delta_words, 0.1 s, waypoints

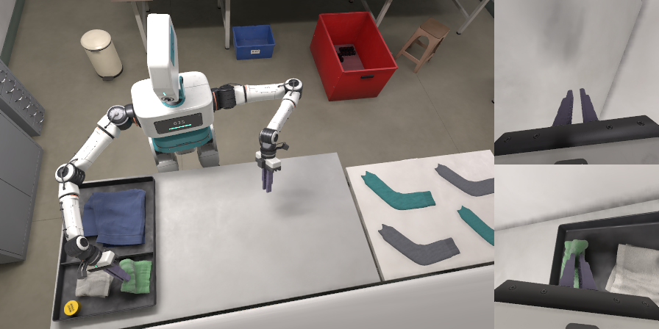R -421 1342 131, 51 79 -34, -86 50 -11, 9. L 173 1245 512, 5 82 -57, 50 -51 -70, 18. Base. Camera 1429, 6 89 45, 100 -7 0

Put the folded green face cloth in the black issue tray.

R left 6 down 7 near 2 tipaway 0 close 3 L left 1 down 1 near 1
